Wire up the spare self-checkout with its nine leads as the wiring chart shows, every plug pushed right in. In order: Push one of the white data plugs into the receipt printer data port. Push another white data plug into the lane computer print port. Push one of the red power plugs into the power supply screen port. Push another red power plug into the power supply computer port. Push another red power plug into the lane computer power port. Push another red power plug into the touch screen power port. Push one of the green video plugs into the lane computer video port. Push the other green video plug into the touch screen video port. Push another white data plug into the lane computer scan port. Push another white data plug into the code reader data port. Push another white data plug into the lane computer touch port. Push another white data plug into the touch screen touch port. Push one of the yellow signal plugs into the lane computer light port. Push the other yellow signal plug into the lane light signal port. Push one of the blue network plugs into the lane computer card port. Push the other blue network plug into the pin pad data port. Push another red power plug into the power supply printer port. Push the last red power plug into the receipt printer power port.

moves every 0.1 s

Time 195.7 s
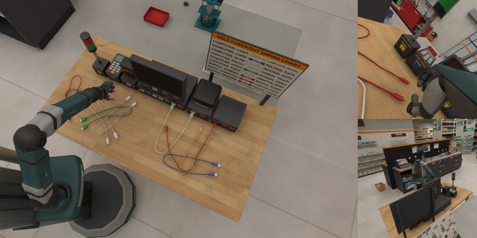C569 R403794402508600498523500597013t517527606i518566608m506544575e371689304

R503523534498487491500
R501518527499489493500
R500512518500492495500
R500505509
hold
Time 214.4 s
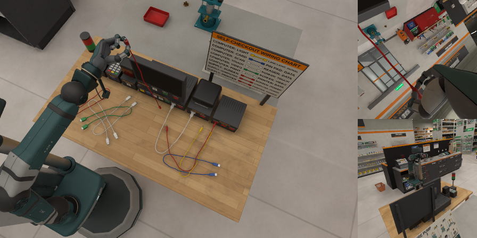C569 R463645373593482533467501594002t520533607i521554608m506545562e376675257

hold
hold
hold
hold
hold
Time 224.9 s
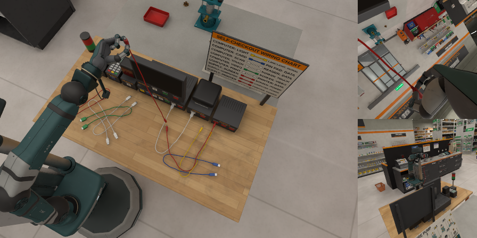C569 R463645373593482533467501594001t518534607i520554608m506545562e376675257

hold
hold
hold
hold
hold
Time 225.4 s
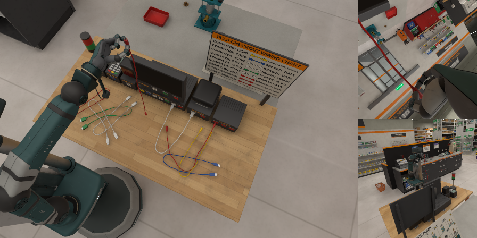C569 R463645373593482533467501594001t518534607i520554608m506545562e376675257

hold
hold
hold
hold
hold
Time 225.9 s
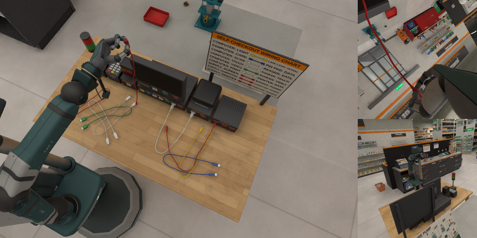C569 R463645373593482533467501594001t518534607i520554608m506545562e376675257

hold
hold
hold
hold
hold
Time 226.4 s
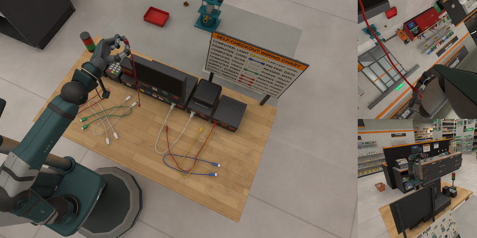C569 R463645373593482533467501594001t518534607i520554608m506545562e376675257

hold
hold
hold
hold
hold
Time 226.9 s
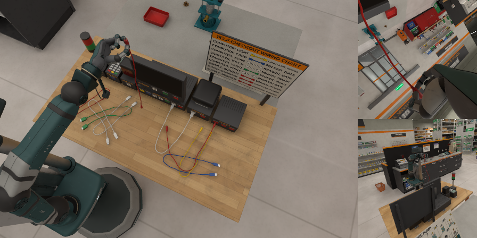C569 R463645373593482533467501594001t518534607i520554608m506545562e376675257

hold
hold
hold
hold
hold
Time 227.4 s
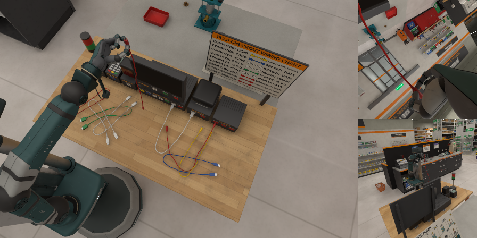C569 R463645373593482533467501594001t518534607i520554608m506545562e376675257

Ri501491494
hold
hold
hold
Rt502504498i497491494
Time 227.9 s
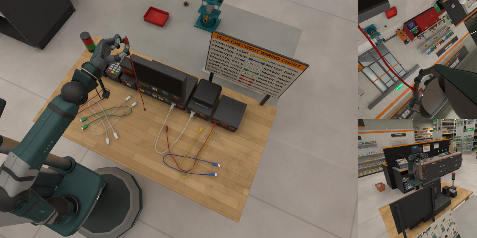C569 R463645373593482533467501594000t517534606i524553608m506545562e376675257

hold
hold
hold
hold
hold
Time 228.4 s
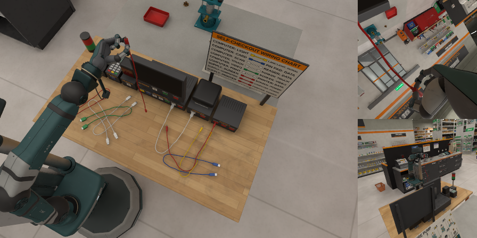C569 R463645373593482533467501594001t517534607i523554608m506545562e376675257

hold
hold
Rt503505497
hold
hold
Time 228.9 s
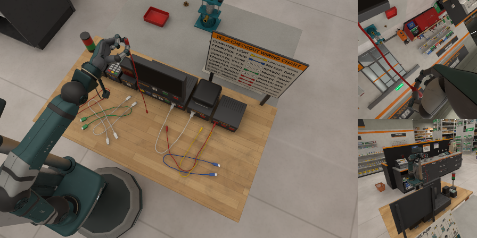C569 R463645373593482533467501594001t519534607i523554608m506545562e376675257

hold
hold
hold
hold
hold
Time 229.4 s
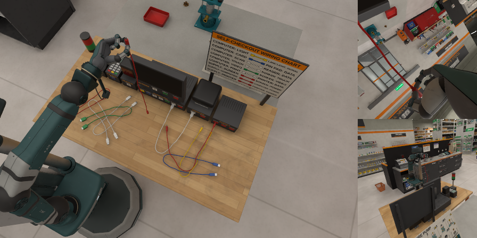C569 R463645373593482533467501594001t519534607i523554608m506545562e376675257

hold
hold
hold
hold
hold
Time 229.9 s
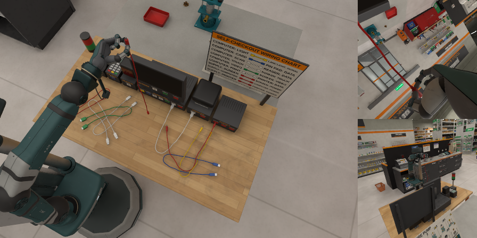C569 R463645373593482533467501594001t519534607i523554608m506545562e376675257

hold
hold
hold
hold
hold
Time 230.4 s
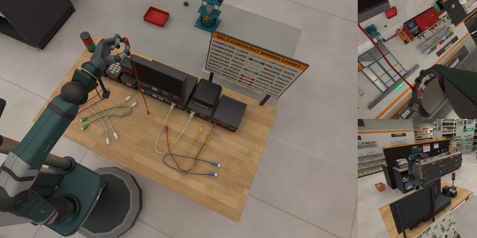C569 R463645373593482533467501594001t519534607i523554608m506545562e376675257

hold
hold
hold
hold
hold
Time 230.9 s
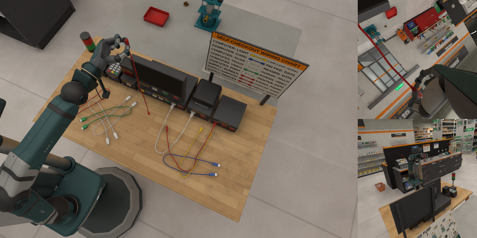C569 R463645373593482533467501594001t519534607i523554608m506545562e376675257

hold
hold
hold
hold
hold
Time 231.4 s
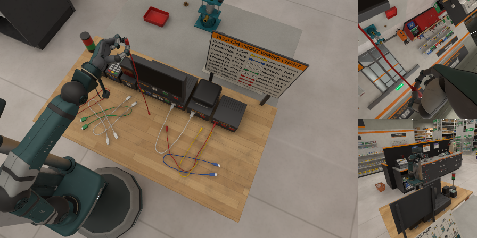C569 R463645373593482533467501594001t519534607i523554608m506545562e376675257

hold
hold
hold
R501508496
R502517490501501500500
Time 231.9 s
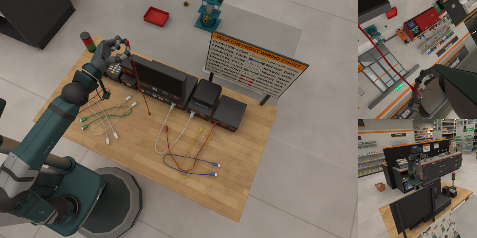C569 R463648372593482532467501595001t519534607i523554608m506545562e376675257

R504528483501502501500
R507534476501503501500t502507496i498489492
R512535469502505501500t502509495i499487491
R516532464503506501500t502511494i499486490
R520526460503507502500t502513493i502485490
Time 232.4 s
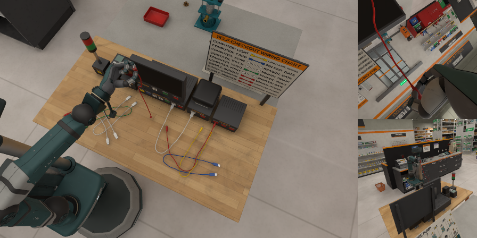C569 R468664357595483524475496597001t521534607i519554608m506545562e371673248

R522523459504508502500t501514492i503485489
R523522458504508502500t501515492i503484489
R522523458504508501500t500515492
R519526459504508501500
R516530460504507502500
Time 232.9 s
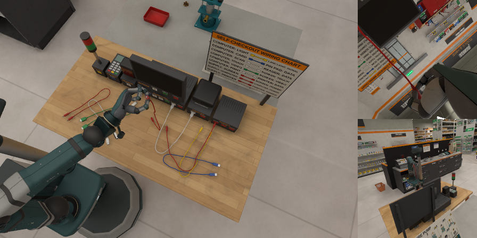C569 R478677337598484510488489599001t521534606i519554608m506545562e366673242

R512534463504507502500
R508538465503506502500
R505541467503505501500
R503542469503505501500
R502543470503505502500
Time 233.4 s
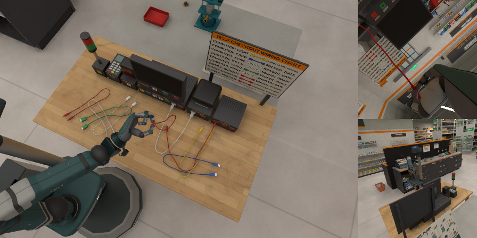C569 R480697320599486500497482598001t521534606i519554608m506545562e363673241

R502543470503505502500
R501542470503505502500
R502542470503505501500
R502541471502505501500
R502539473502505501500t499515492i504484488
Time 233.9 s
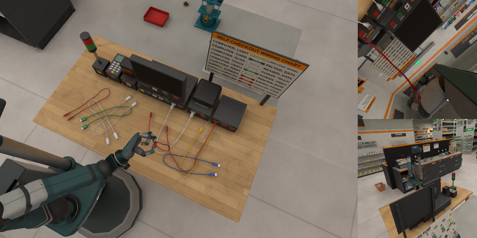C569 R480719305599489492506478597001t521534606i519554608m506545562e366673243

R501531478502504501500
R501522484502503501500t498513493i503485489
R501511491t499514492i504484488
Rt498511495i503487491
Rt498506497i502490493
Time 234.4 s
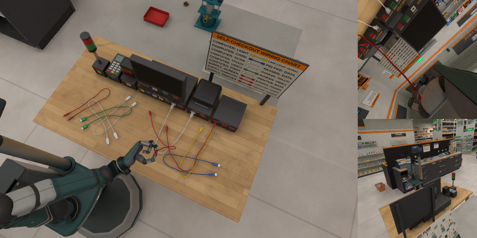C569 R480727300599490488509476597001t520534607i519554608m506545562e371673246

Rt498505497i502491494
Rt498505497
hold
hold
hold
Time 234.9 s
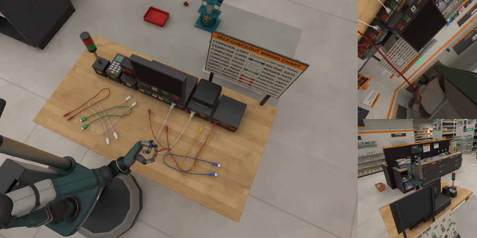C569 R481727300599490488509476597001t519534607i519554608m506545562e371673246

hold
hold
hold
hold
hold
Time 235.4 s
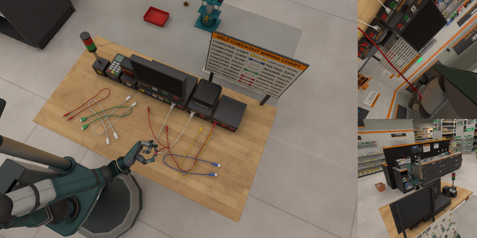C569 R481727300599490488509476597001t519534607i519554608m506545562e371673246

hold
hold
hold
hold
hold
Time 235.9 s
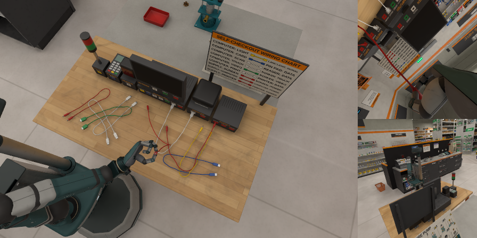C569 R481727300599490488509476597001t519534607i519554608m506545562e371673246

hold
hold
hold
hold
hold
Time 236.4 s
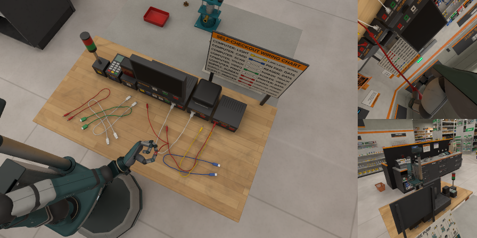C569 R481727300599490488509476597001t519534607i519554608m506545562e371673246

hold
hold
hold
hold
hold
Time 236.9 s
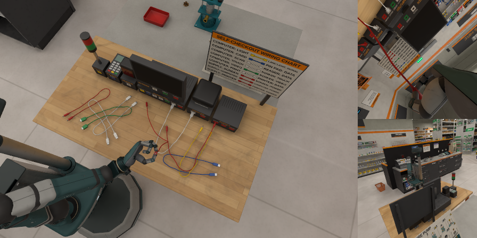C569 R481727300599490488509476597001t519534607i519554608m506545562e371673246

hold
hold
Rt498504498
hold
hold
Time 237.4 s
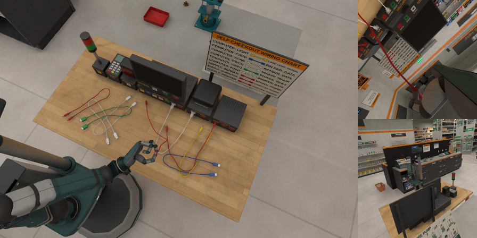C569 R481727300599490488509476597001t518533607i519554608m506545562e371673246

hold
hold
hold
hold
hold
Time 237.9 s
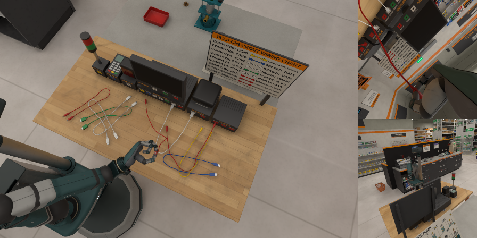C569 R481727300599490488509476597001t518533607i519554608m506545562e371673246

hold
hold
hold
hold
hold
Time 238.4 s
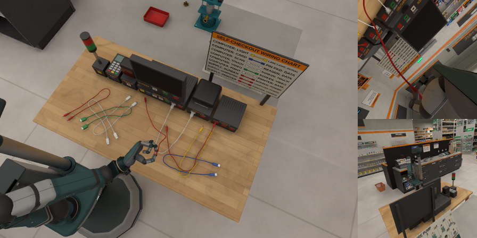C569 R481727300599490488509476597001t518533607i519554608m506545562e371673246

hold
hold
hold
R499503504497500499500
R497506510493499498500
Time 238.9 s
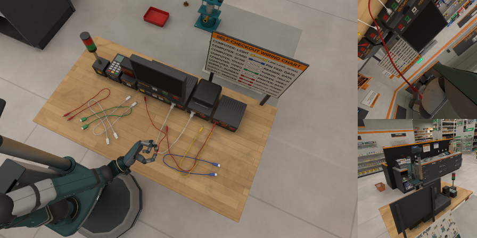C569 R480727301599489489509478597001t518533607i519554608m506545562e371673246

R494510517488498497500
R492513522485497497500i502490493
R490516526483496496500
R490516527482496495500
R489517527482496494500
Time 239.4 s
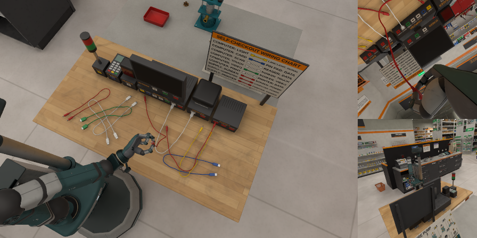C569 R476734313598479499503506600001t518533607i519554608m506545562e375674249

R489516527482495493500t500505497i503489492
R488517528482495494500t500507496i503488490
R487517527482494495500t499505497i502489492
R484518527482494496500t499507497i503488491
R481518526483493496500t500509496i503486490
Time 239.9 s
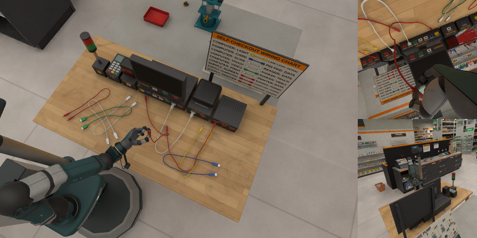C569 R470743327595472516496537593001t517533607i520554608m506545562e379675254

R479519526483492498500t501511495i502485489
R477519525482492499500t501512494i504484487
R476519524482491499500t501511495i504485488
R476519523482491500500t501512494i504484487
R479520521482491501500t501514493i504482486
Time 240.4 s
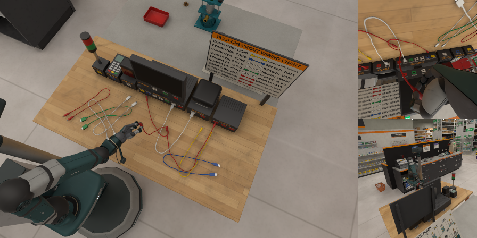C569 R458753340590478538484564575001t517534607i519554608m506545562e379675257

R481521519483492503500
R485522515483493506500
R489523511483495508500
R492523507483496509500
R494523505483497510500
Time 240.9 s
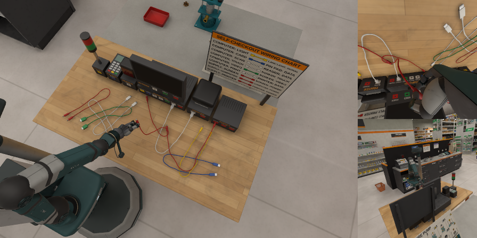C569 R452766346587502550470581550001t517534606i519554608m506545562e378675259

R495523505483497510500
R496523505483497510500
R496523505483497510500
R495523504483497510500
R495522504483497510500
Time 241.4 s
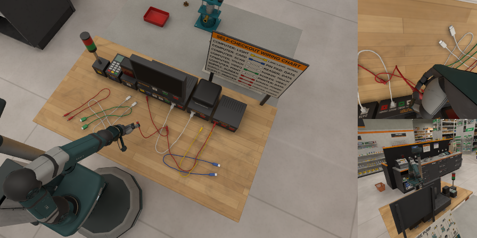C569 R450779348581532549453585523001t517534606i519554608m506545562e382677264

R495522505483497510500t501512494i504484486
R496523505483497510500t500508497i503487489
R496524505484497510500t499503499i502490492
R496524505484497510500
R495523506484497510500
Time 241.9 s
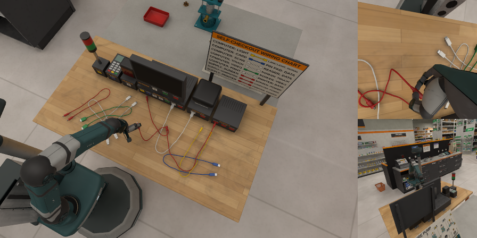C569 R447793350571559540438578495001t517533607i520554608m506545562e388682275

R494522512486497509500t500504498
R493521519490498507500
R493519524494499504500
R494515524498499502500
R495511518500500501500
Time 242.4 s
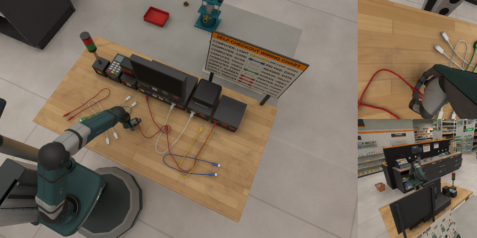C569 R444803360564570533431571483001t517533607i520554608m506545562e394691289

R497509510t500505497i501489491
R498505504t500504498i501490492
hold
hold
hold
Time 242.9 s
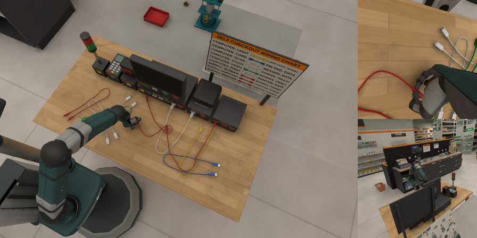C569 R443804362564570533431571484001t517533607i521554608m506545562e394693291

Rt500503498i500492494
R500500500t500501499i500497498
Rt500499500i500501500
Rt500496501i500503500
Rt500494500i500505500
